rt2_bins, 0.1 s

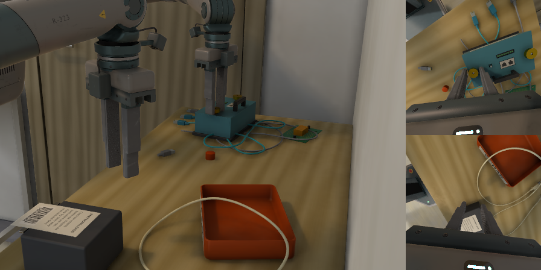R 561 -186 143, -1 0 -100, 89 -46 -1, 42. L 534 365 85, 0 0 -100, 30 95 0, 35. Base. Camera 944 -843 466, -32 88 -34, 94 35 2

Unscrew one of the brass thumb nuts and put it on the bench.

0 128 128 128 128 128 128 172 128 128 128 128 128 127 196 128 128 128
